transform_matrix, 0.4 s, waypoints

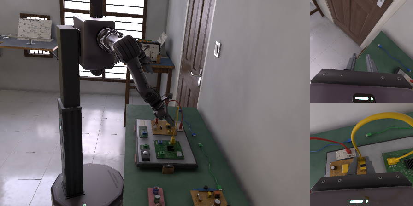R 351 -439 112, 61 -24 -75, -45 -89 -8, 22. L 439 45 253, 57 0 -82, 24 -96 17, 30. Base. Camera -361 -1494 768, 45 80 -40, 89 -45 9
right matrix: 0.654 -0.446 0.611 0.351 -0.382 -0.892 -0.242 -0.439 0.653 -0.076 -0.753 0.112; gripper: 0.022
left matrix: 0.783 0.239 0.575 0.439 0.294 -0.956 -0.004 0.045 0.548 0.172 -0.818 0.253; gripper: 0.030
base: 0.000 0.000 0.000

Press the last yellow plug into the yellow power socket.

right matrix: 0.668 -0.371 0.645 0.342 -0.268 -0.928 -0.257 -0.434 0.695 -0.001 -0.719 0.104; gripper: 0.000
left matrix: 0.785 0.234 0.574 0.439 0.288 -0.958 -0.003 0.044 0.549 0.168 -0.819 0.253
